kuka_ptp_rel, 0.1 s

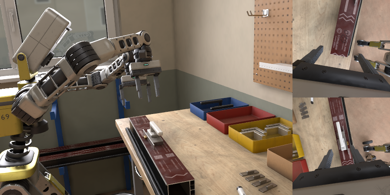R joints 132 32 -118 80 -72 108 129, 476 -264 227, -1 -36 -93, -100 2 0, 55. L joints 85 13 -59 79 -92 100 -27, 479 -17 140, -1 -33 -94, -100 4 0, 110. Torso joints 368. Camera 216 -1276 476, 23 94 -24, 96 -25 -7

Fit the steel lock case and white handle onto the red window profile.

END
